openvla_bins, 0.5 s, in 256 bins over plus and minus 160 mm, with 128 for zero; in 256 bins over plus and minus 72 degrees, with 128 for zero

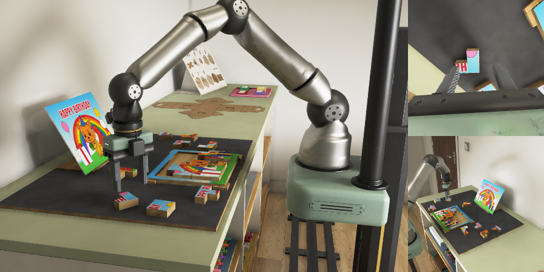R -176 111 1032, 0 96 27, 74 -18 64, 63. Camera 1242, 0 -96 -26

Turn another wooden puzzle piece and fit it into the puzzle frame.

122 138 117 127 133 130 146
